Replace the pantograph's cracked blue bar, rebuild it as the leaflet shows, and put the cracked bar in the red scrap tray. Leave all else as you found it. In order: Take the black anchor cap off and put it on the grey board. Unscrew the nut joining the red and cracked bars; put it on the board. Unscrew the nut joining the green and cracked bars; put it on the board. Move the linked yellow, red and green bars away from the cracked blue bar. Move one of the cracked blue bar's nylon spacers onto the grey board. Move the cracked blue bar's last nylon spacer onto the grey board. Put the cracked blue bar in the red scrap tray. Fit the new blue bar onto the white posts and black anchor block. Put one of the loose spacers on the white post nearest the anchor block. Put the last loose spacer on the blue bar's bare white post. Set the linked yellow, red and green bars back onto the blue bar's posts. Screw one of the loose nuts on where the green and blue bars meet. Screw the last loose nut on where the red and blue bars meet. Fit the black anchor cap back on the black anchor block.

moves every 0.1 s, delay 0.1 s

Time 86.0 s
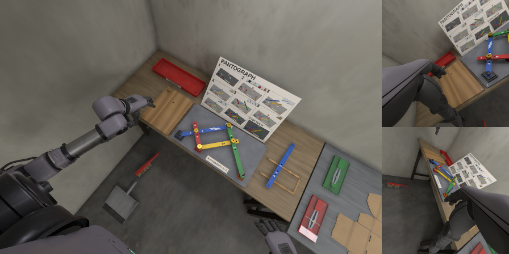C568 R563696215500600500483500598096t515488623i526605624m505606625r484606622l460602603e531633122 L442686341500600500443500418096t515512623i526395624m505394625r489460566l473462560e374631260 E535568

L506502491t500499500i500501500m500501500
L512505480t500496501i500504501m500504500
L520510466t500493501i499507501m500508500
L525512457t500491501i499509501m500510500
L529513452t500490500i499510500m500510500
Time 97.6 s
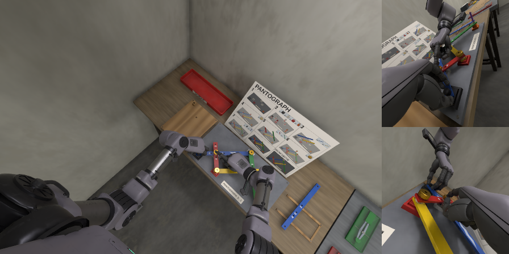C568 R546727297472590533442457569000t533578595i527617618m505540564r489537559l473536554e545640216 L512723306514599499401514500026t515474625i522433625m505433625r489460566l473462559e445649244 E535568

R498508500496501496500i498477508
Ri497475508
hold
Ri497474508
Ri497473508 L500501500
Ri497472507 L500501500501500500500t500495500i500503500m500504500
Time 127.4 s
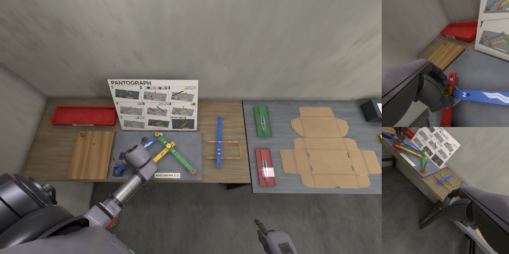C568 R569694216500600500482500598000t533578595i526610621m505540564r489537559l473536554e538632123 L424724299500600499592500461029t515476624i522432625m505432625r488459560l473462555e414647217 E535568

L499500500501557499500r500501505l500500503
L500500500501558499500l500500502
L499500500501558499500
L500499500501556499500
L500499500500552498500
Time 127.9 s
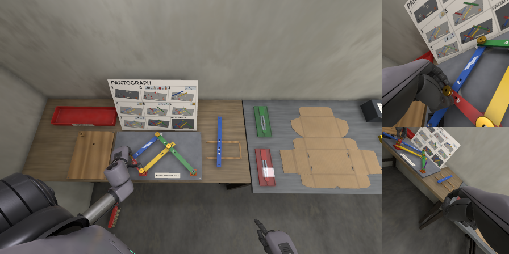C568 R569694216500600500482500598000t533578595i526610621m505540564r489537559l473536554e538632123 L424724298499600500524500403028t515475624i522432625m505432625r489460566l473462559e397637211 E535568

L500499500500548498500
L499499500500542499500
L499499500500538499500
L501500501500536500500
L500500501500536500500
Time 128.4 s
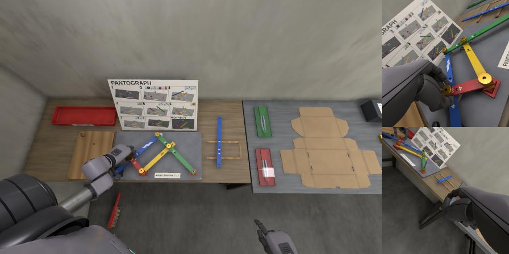C568 R566693215500600500482500598000t533578595i526610621m505540564r489537559l473536554e535631122 L421723297500600500447500415028t515475624i522432625m505432625r489460566l473462559e378627219 E535568

L501500500499537500500
L500499500499538500500
L500499500499541500500
L501499500499546499500
L501499500499551499500
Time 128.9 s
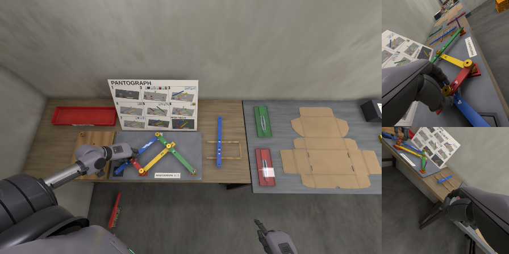C568 R566693215500600500482500598000t533578595i526610621m505540564r489537559l473536554e535631122 L421723297499600501406499465028t515475624i522432625m505432625r489460566l473462559e367620239 E535568

L501498501499554499500
L500499500499557500500
L499499501499558500500
L499500500499557501500
L499500500499558501500
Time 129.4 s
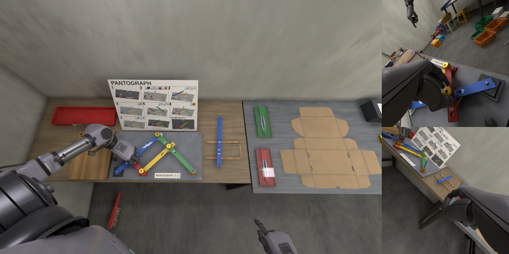C568 R566693215500600500482500598000t533578595i526610621m505540564r489537559l473536554e535631122 L421723297501600501417500556028t515475624i522432625m505432625r489460566l473462559e375627254 E535568

L500500500499558501500
L500500501500556502500
L500500501500549502500
L500500500499539502500
L500499500499524502500t500497500i500503500m500503500
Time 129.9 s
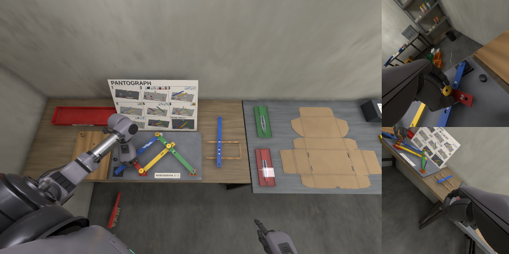C568 R569694216500600500482500598000t533578595i526610621m505540564r489537559l473536554e538632123 L424724298502600501500499600028t515475624i522432625m505432625r489460566l473462559e400644255 E535568

L500499500500511502500t500495500i500505500m500505500
hold
Lt500501500i500505500m500505500
Lt500501500i500499500m500505500
Li500499500m500505500
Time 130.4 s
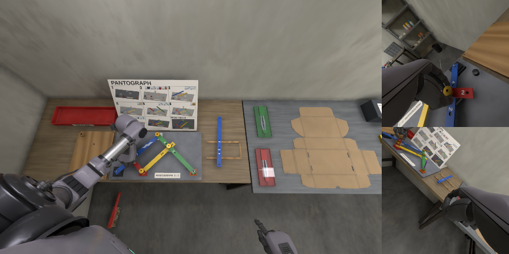C568 R566693215500600500482500598000t533578595i526610621m505540564r489537559l473536554e535631122 L421722297501600500522500597022t515473625i522436626m505438625r489460566l473462559e403646252 E535568

Lt501490498i500505499m500502499
Lt502479494i499511497m500506496r500500497l500500498
Lt502481494
Lt502480494i499511497m500509496r500500497l500500497
Lt503479493i499512496r500500497
Lt503478493m500510496l500500498
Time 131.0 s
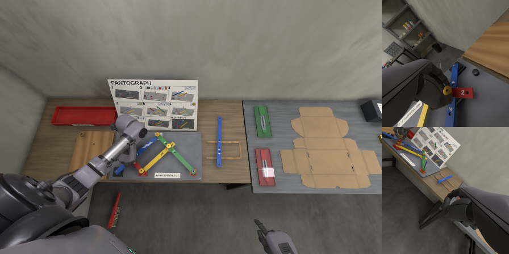C568 R569694216500600500482500598000t533578595i526610621m505540564r489537559l473536554e538632123 L424724298501600500522500598018t514470624i522436625m505439625r489459563l473462557e406648253 E535568

Lt503478492r500500497l500500498
Lt503477492i499512496r500499497l500500498
Lt503476492i499513496l500499498
L499500500500493500500t504476491m500511495r500499498l500499498
L499500500500482500500t504475491r500499498l500499498
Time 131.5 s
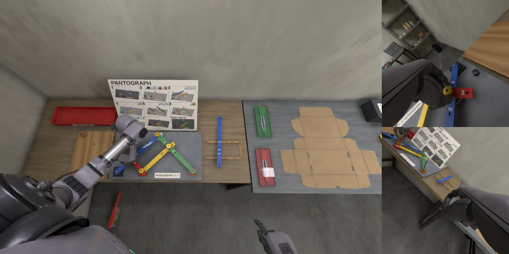C568 R569694216500600500482500598000t533578595i526610621m505540564r489537559l473536554e538632123 L424724298500600500522500598018t514470624i522437625m505439625r488459558l473462554e406648253 E535568

L499500500500468500500i499514495l500499498
L499500500500455500500t504472489i499515495m500512494r500499499
L499500500500446500500t505471488i499516494m500513494l500499499
L499500499500442500500
L499500499500441499500
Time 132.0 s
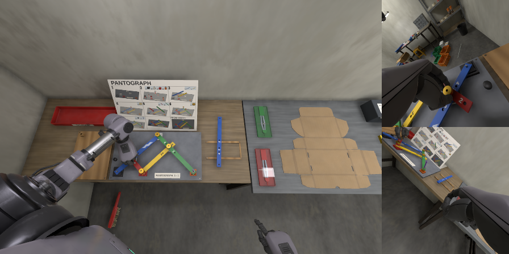C568 R569694216500600500482500598000t533578595i526610621m505540564r489537559l473536554e538632123 L424724299500600500463499593017t514470624i522437625m505439625r488457556l472460551e391639257 E535568

L499500498500442499500
L499500498500442499500
L500500498500442499500
L500501498500443499500
L500501498500448500500
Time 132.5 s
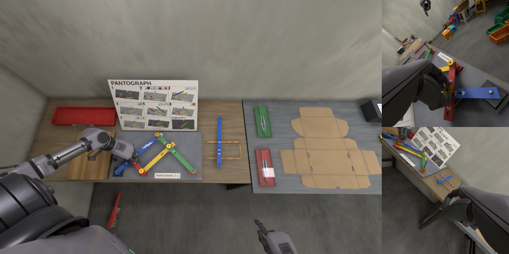C568 R566693215500600500482500598000t533578595i526610621m505540564r489537559l473536554e535631121 L421722298499600500400499507016t513469624i522436625m505440624r488457556l472460551e367620248 E535568

L500501497500452500500
L500501498501456500500
L500501498501460500500
L501501498501462500500
L501501499501463500500
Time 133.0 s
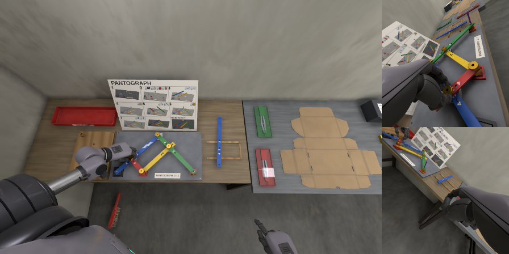C568 R566693215500600500482500598000t533578595i526610621m505540564r489537559l473536554e535631122 L421722298500600499421499439016t514469624i522436625m505440624r488457556l472460551e370622230 E535568

L501501498501464500500
L501500499501463501500
L502501499501459501500
L502501499501453500500
L502500500501448500500t506472489i499518494m500511495
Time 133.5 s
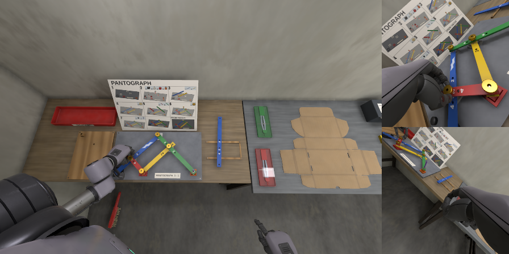C568 R566693215500600500482500598000t533578595i526610621m505540564r489537559l473536554e535631122 L421722297500600499483499401016t514469624i522436625m505440624r488457556l472460551e386631212 E535568

L502500500500445500500
L502500500500443501500
L502500501500441501500
L502500501500442501500
L502500501500443501500
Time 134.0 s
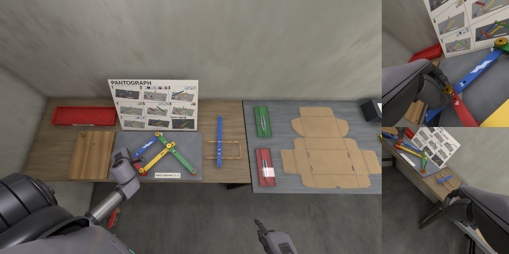C568 R566693215500600500482500598000t533578595i526610621m505540564r489537559l473536554e535631122 L421722297501600500566499425016t514469624i522436625m505440624r488457556l472460551e404641211 E535568

L501500501499443501500
L501500502499442501500
L501500502499442501500
L500500502499443501500
L500499501499450500500
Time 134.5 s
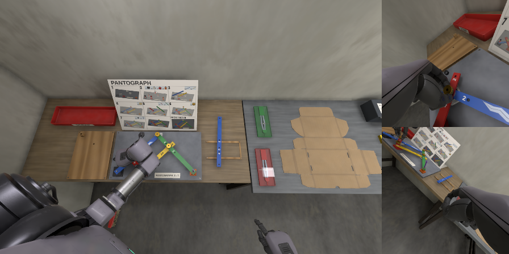C568 R569694216500600500482500598000t533578595i526610621m505540564r489537559l473536554e538632123 L424724298501600501597499525016t515469624i522436625m505440624r488457556l472460551e420652234 E535568

L499499501499460500500t506473490i499517494
L499500501499475500500t503487496i499508497m500505498
Lt499500500i500501500m500500501
Li500499500m500499500
Lt500500499i500499500
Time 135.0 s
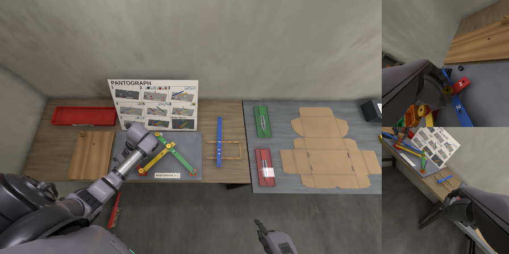C568 R569694216500600500482500598000t533578595i526610621m505540564r489537559l473536554e538632123 L424723298500600500574499568018t514471624i522436625m505440625r488457556l472460551e417652243 E535568

L500500501500508500500t501500499i500499500m500499499
L500500501500518500500t501501500i500498500m500498500
L500500500500532500500t501503500i500496500m500496500
L500500500500545500500t500503500m500496500
L500500499501554500500i500498500
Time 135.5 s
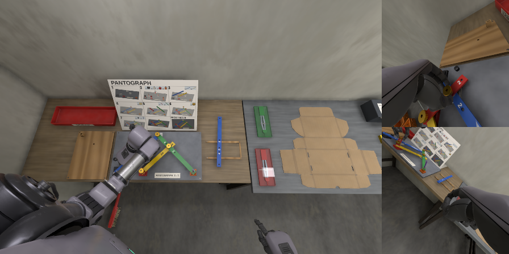C568 R569694216500600500482500598000t533578595i526610621m505540564r489537559l473536554e538632123 L424723299501600500588499548024t515473624i522432626m505436625r488457556l472460551e419652238 E535568

L500501499501557500500m500499500
L500500499501558500500i500501500m500499500r500502504l500501504
L500500499501557500500r500503506l501502505
L500500499501558500500t500500501m500499501r500502507l501502506
L499500499501559500500m500499501r500501506l500501504
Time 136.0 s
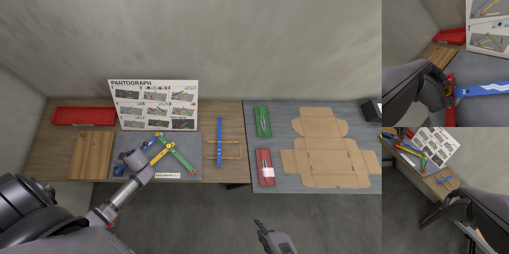C568 R566693215500600500482500598000t533578595i526610621m505540564r489537559l473536554e535631122 L421722298500600499589499454028t515475624i522431626m505433625r488459560l473461554e412646217 E535568

L499500500501558499500l500500503
L500500500501558499500l500500502
L500500500500556499500
L500499499500554498500
L499499500500549498500
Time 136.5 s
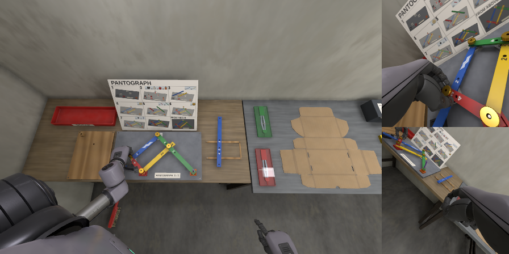C568 R566693215500600500482500598000t533578595i526610621m505540564r489537559l473536554e535631122 L421723297499600500507500400029t515475625i522431626m505432626r489460565l473462559e390634211 E535568

L499499500500543499500
L500500501500538499500
L501500501500536499500
L500499500500537500500
L499499499499537500500
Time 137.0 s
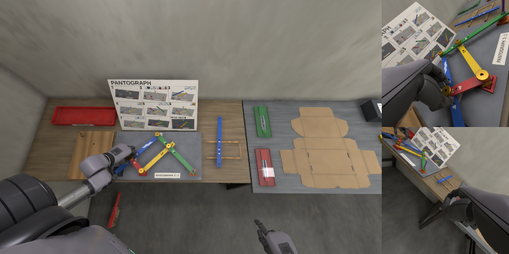C568 R569694216500600500482500598000t533578595i526610621m505540564r489537559l473536554e538632123 L424724298500600500437500422029t515475625i522431626m505432626r489460565l473462559e378627223 E535568

L500500499499538500500
L500500500499542500500
L501499500499546499500
L501498500499551499500
L500498501499554499500
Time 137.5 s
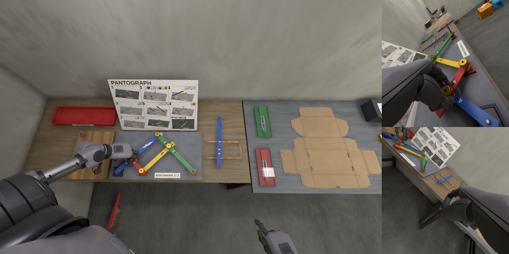C568 R566693215500600500482500598000t533578595i526610621m505540564r489537559l473536554e535631122 L421723297499600501402500482029t515475625i522431626m505432626r489460565l473462559e366619244 E535568

L500499500499557500500
L500500500499558500500
L500500500499557501500
L499500500499557501500
L499500501499558502500
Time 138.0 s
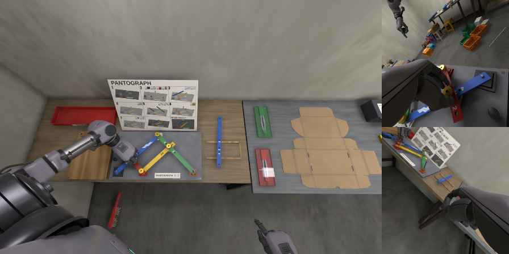C568 R569694216500600500482500598000t533578595i526610621m505540564r489537559l473536554e538632123 L423723298501600501438500578029t515475625i522431626m505432626r489460565l473462559e385635257 E535568

L500500501500557502500
L501500500500550502500
L500500499499538502500t500499500i500501500m500501500
L499499500499524502500t500495500i500505500m500504500
L499499500500512502500t500494500i499506500m500506500
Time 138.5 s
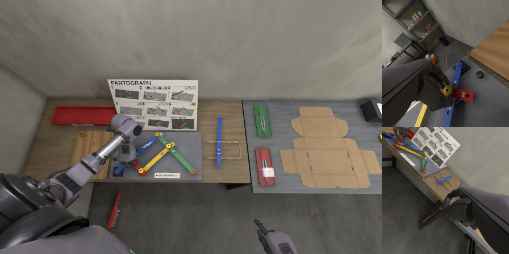C568 R569694216500600500482500598000t533578595i526610621m505540564r489537559l473536554e538632123 L424724298502600500512500599028t515475625i522432626m505432626r489460565l473462559e403646254 E535568

Lt500494500i499506500m500506500
Lt501500500i500501500m500506500
Lt501492498i500505499m500503499
Lt502480493i499510496m500507496r500499498l500500498
Lt503470489i499515495m500511494r500500497
Lt503476492i499512496m500509496r500500497l500500497
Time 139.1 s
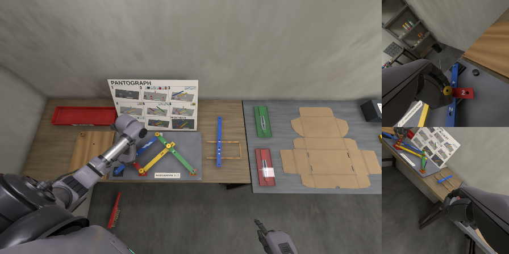C568 R569694216500600500482500598000t533578595i526610621m505540564r489537559l473536554e538632123 L424723298501600500522500597019t514471625i522436626m505439625r489460565l473462559e406647253 E535568

Li499513496r500500497
Lt504477492r500500497l500500498
Lt504476492m500509496r500500497l500500498
Lt504476491r500499497l500500498
Lt505475490i499514495r500499497l500499498
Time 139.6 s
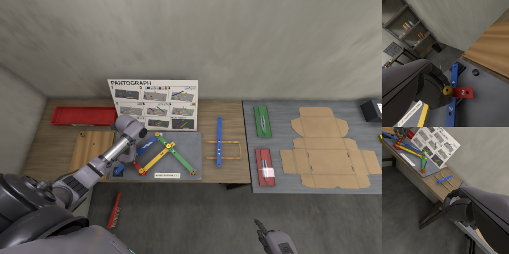C568 R569694216500600500482500598000t533578595i526610621m505540564r489537559l473536554e538632123 L424723298500600500522500597017t513470624i522436626m505439625r489460560l473462555e406648253 E535568

L499500500500493500500t505474490m500510495l500499498
L499500500500482500500i499515495r500499498l500499498
L499500500500468500500t505473490i499516495m500511495l500499498
L499500500500454500500t505470488i499517494m500512495r500499499
L498500499500445500500r500499499l500499499
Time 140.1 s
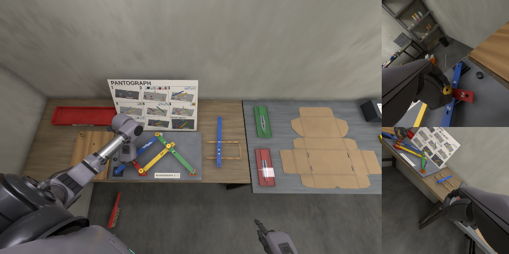C568 R569694216500600500482500598000t533578595i526610621m505540564r489537559l473536554e538632123 L424724299500600500499500600017t514469624i522436625m505440625r488458556l473461552e400645255 E535568

L499500499500442499500
L499500498499442499500t506470488
L499500498499441499500
L500500498500441499500
L500500498500442499500
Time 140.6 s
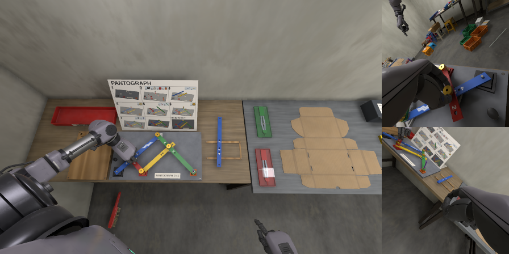C568 R566693215500600500482500598000t533578595i526610621m505540564r489537559l473536554e535631121 L421722298499600500416500555016t513469624i522437625m505440625r488457555l472460551e375627255 E535568

L500501498500445499500
L500501498500447500500
L500501498501452500500t507470487m500512494
L500501498501456500500
L501501498501460500500
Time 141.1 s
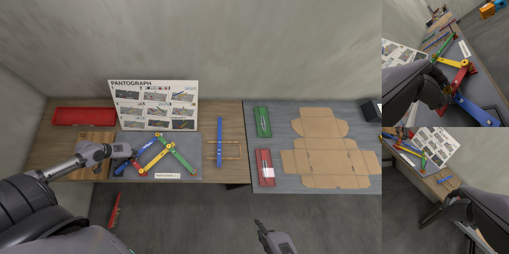C568 R566693215500600500482500598000t533578595i526610621m505540564r489537559l473536554e535631121 L421722298499600499407499464016t513469624i522436625m505440625r488457555l472460551e367619240 E535568

L501501499501461500500
L501501499501462500500
L501501499501463500500t506470488i498519493
L502500499501462500500
L502500499501459500500
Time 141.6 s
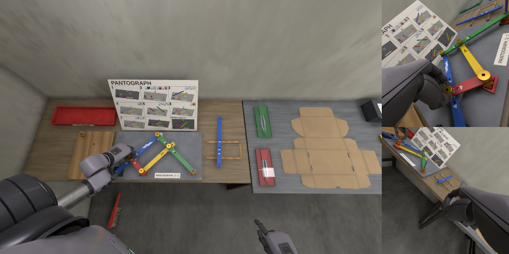C568 R566693215500600500482500598000t533578595i526610621m505540564r489537559l473536554e535631122 L421722298500600499449500414016t515469624i522436626m505440624r488457555l472460551e377627219 E535568

L502501499501453500500
L502501500501449500500
L502500500500445500500
L502500501500443500500
L502500501500442501500
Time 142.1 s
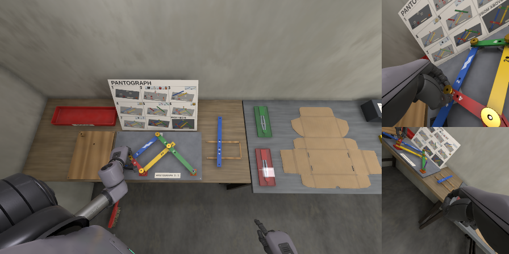C568 R566693215500600500482500598000t533578595i526610621m505540564r489537559l473536554e535631122 L421722297501600500539499408016t515469624i522436626m505440624r488457555l472460551e399638210 E535568

L502500501500442501500
L502500501500441501500t505470487m500510495
L501500501500441501500
L501500502499442501500
L501500502499442500500
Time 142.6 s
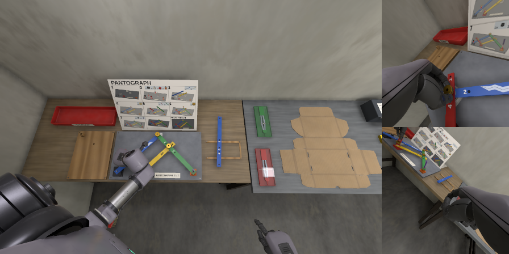C568 R569694216500600500482500598000t533578595i526610621m505540564r489537559l473536554e538632123 L424723298501600501597499475016t515469624i522436626m505440624r488457555l472460551e417648221 E535568

L500500502499442500500
L500499501499449501500
L499499501499461501500t504472489i499518494m500510496
L499500501499476500500t502486496i499509497m500505498
L499500501499490500500t501500500i500501500m500501500
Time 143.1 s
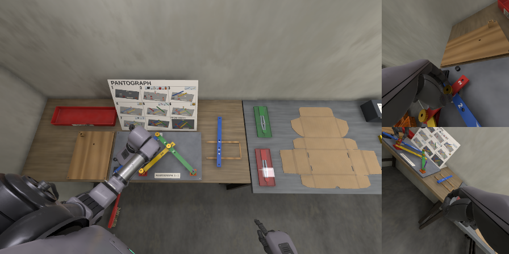C568 R569694216500600500482500598000t533578595i526610621m505540564r489537559l473536554e538632123 L424723298500600501580499561016t514469624i522436626m505440624r488457555l472460551e418652240 E535568

Lt501501500i500499500m500500499
Lm500499500
L500500501500507500500t501499500i500499500
L500500500500518500500t501500500i500498500m500499500
L500501499500532499500t501504500i500495500m500495500r500500501l500500501
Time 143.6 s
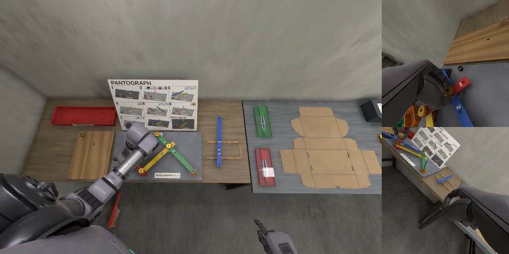C568 R569694216500600500482500598000t533578595i526610621m505540564r489537559l473536554e538632123 L423723299500600500576500565021t514472624i522434626m505438625r488457555l472460551e418652242 E535568

L500501500500546499500i500496500m500493500r500501505l500501504
L500500500501554500500t500503500i500499500m500494500r500501506l500501504
L500500499501557500500t500501500m500498501r500501505l500501505
L500500499501557500500t500499500r500501505l500501504
L500500499501558500500m500501500r500501504l500501504
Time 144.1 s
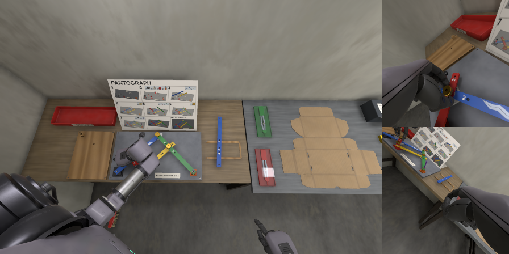C568 R569694216500600500482500598000t533578595i526610621m505540564r489537559l473536554e538632123 L424723298501600499598499482030t515476624i522431626m505431625r488458562l473461556e416649221 E535568

L500500500501558500500r500501503
L499500500501558500500r500501502
L499500500501558499500
L500499499501558498500
L500499499500556498500
